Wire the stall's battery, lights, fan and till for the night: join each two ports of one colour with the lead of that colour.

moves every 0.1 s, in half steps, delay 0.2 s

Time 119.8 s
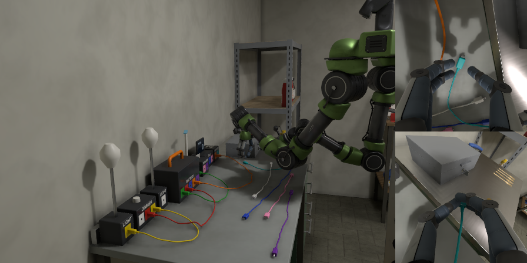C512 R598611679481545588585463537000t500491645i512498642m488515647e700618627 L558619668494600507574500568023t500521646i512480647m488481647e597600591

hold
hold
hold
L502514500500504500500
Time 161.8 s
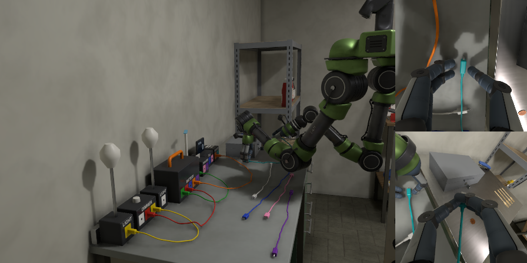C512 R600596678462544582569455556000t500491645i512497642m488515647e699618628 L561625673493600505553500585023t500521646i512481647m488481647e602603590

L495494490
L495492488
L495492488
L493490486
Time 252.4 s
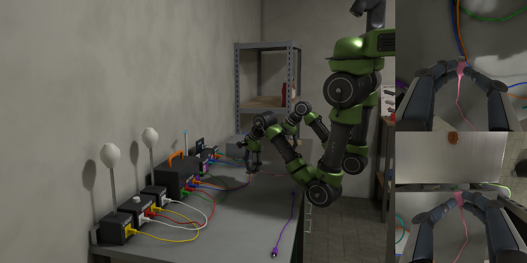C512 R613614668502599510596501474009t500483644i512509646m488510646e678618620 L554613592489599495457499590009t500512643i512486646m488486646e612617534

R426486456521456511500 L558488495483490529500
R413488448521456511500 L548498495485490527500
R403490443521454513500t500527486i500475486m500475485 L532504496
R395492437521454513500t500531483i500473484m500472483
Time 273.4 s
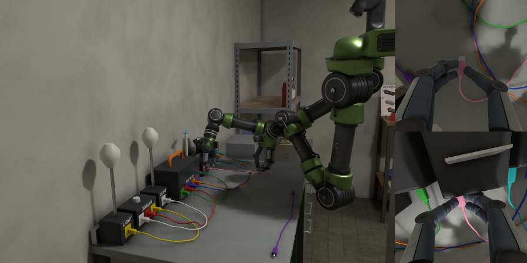C512 R509619625497599511544491589009t500487645i512512647m488515646e604574625 L563610588470594482450500586009t500513644i512487645m488487645e620618529

Rt500535478i500466479m500469483
hold
hold
R496496502
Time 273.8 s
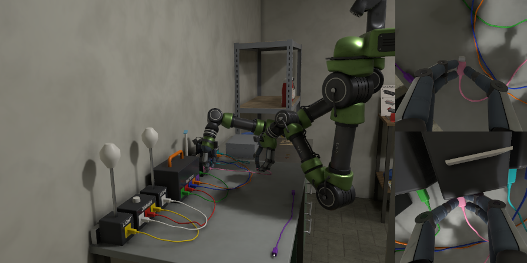C512 R509619625497599511544491589009t500487644i512512647m488515646e603574625 L563610588470594482450500586009t500513644i512487645m488487645e620618529

R498496502
hold
R498496502
hold
hold
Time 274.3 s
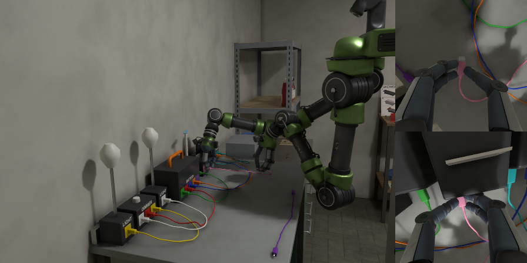C512 R509619625497599511544491589009t500487644i512512647m488515646e603574625 L563610588470594482450500586009t500513644i512487645m488487645e620618529

R506498502
R512500499
R514500499
hold
R504498500
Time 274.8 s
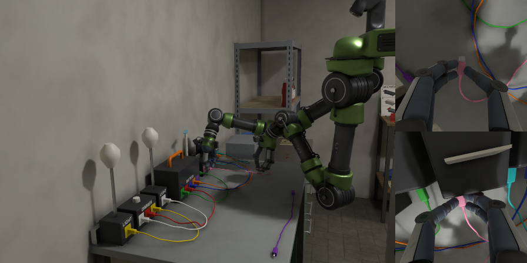C512 R509619625497599511544491589009t500487644i512512647m488515646e604575625 L563610588470594482450500586009t500513644i512487645m488487645e620618529

R500498502t500530483i500469482m500473486
R496500502t500524488i500473486m500477489
R494498502
R492498502i500474486
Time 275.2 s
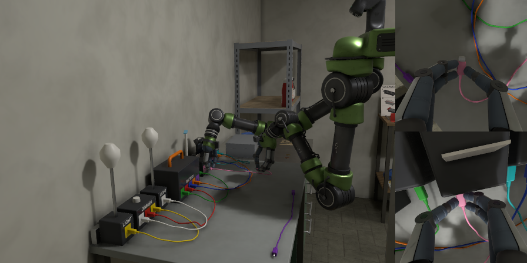C512 R510619625497599511544491589009t500487645i512512647m488515646e605576625 L563610588470594482450500586009t500513644i512487645m488487645e620618529

R492498504t500526486i500472484m500476488
Rt500530483i500470482m500473486
Rt500533480i500467480m500471484
Rt500534478i500466479m500469483
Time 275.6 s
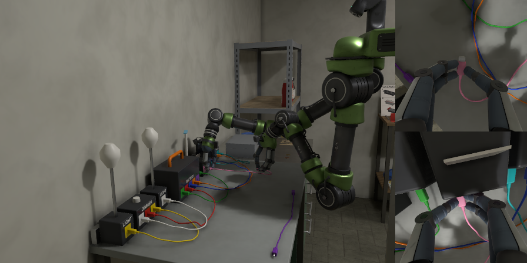C512 R509619625497599511544491589009t500487645i512512647m488515646e604574625 L563610588470594482450500586009t500513644i512487645m488487645e620618529

hold
Rt500534479
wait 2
R504500500
R510502497
R512502497
hold
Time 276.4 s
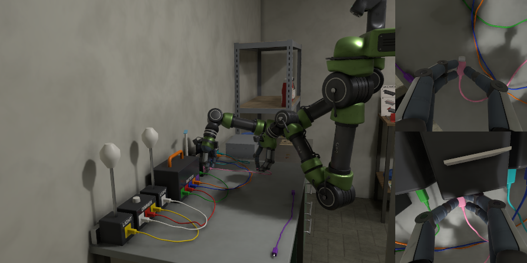C512 R509619625497599511544491589009t500487644i512512647m488515646e603574625 L563610588470594482450500586009t500513644i512487645m488487645e620618529

R506500500
R500500500
R496500502t500530484i500469482m500473486
R494498502t500524488i500473485m500477489
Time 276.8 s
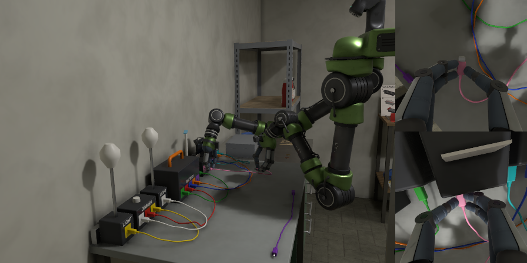C512 R510620625496599511544491589009t500487644i512512647m488514646e605576625 L563610588470594482450500586009t500513644i512487645m488487645e620618529

R494498502i500474486
R494498504t500526486i500472484m500476488
R494498504t500530483i500470482m500473486
R494498504t500533480i500467480m500471484
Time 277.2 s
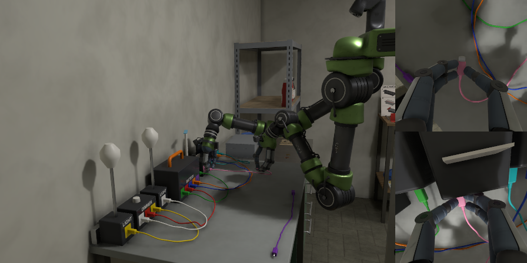C512 R509620625497599511544491589010t500487645i512512647m488514646e604575625 L563610588470594482450500586009t500513644i512487645m488487645e620618529

Rt500535479i500466479m500470483
hold
hold
R502494500
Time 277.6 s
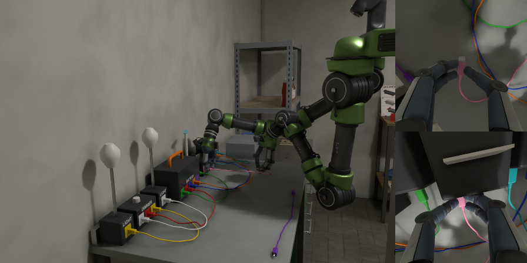C512 R509620625497599511544491589009t500487645i512512646m488514645e603574625 L564610588470594482450500586009t500513644i512487645m488487645e620618529

R510492497
R512492497
hold
R504494500
